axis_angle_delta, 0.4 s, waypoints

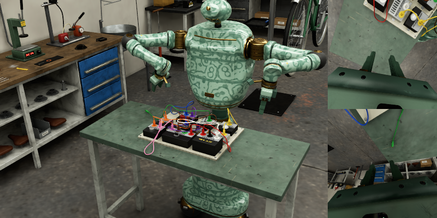R 276 -279 1043, -33 -46 -83, 94 -27 -22, 41. L 374 386 1089, 6 -16 -99, -96 -28 -1, 40. Base. Camera 1938 888 1877, -75 -51 -43, -54 84 -5

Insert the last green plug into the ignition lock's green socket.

right position: 0.3 -5.5 -8.1; rotation: -0.97 -0.18 -0.17 22.1
left position: 0.0 0.0 0.0
base: 0.0 0.0 0.0
